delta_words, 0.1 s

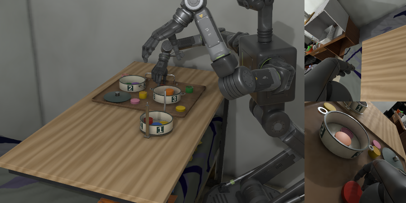R 58 814 2048, 0 100 0, -43 0 -90, 40, tips 15 9 124, 15 84 126, 7 44 74, -10 40 66, -21 39 59. L 38 408 1293, 0 100 0, 100 0 8, 96, tips 15 12 123, 21 -106 124, 4 -106 125, -13 -107 122, -28 -104 102. Base. Camera 832, 0 41 91, 100 -1 0

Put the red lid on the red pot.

R right 0 close 10t500509500i500493500m500500499l500500499 L right 0 tipaway 0 B500500500
